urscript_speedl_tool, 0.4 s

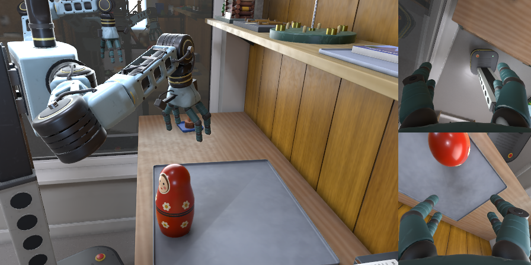R -23 323 736, 13 98 17, -79 0 62, 90, tips 19 -53 131, 19 53 132, -19 53 131, -19 -53 131. L -390 252 1353, 0 100 0, 58 0 -81, 112, tips 19 66 131, 19 -66 131, -19 -66 131, -19 66 131. Base. Camera 588, 1 41 91, 100 -2 0

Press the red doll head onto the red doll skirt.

halt
